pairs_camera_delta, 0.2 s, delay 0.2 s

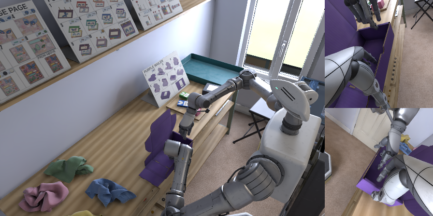R 149 171 1542, 1 78 62, -58 51 -64, 16, tips 15 28 134, 16 73 135, 7 46 80, -11 44 71. L 79 314 1454, 11 85 52, 5 52 -85, 80, tips 8 15 130, 16 -114 133, 7 -47 80, -10 -43 71. Base. Camera 1172, -1 -78 -62

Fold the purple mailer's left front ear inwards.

R: position x=-2 y=-11 z=-9 rotation rx=-0.2 ry=+0.1 rz=-0.1 grip=+1 thumb thumb_x=+0 thumb_y=+0 thumb_z=+0 index index_x=+0 index_y=+0 index_z=+0 middle middle_x=-1 middle_y=+1 middle_z=+0 ring ring_x=+0 ring_y=+0 ring_z=-1 | L: position x=-1 y=+10 z=+2 rotation rx=-2.8 ry=-0.2 rz=-0.4 grip=-15 thumb thumb_x=+0 thumb_y=-1 thumb_z=+0 index index_x=-1 index_y=+17 index_z=+4 middle middle_x=+0 middle_y=+0 middle_z=+0 ring ring_x=+0 ring_y=+0 ring_z=+0 | base forward=+0 left=+0 turn_left=+0.0
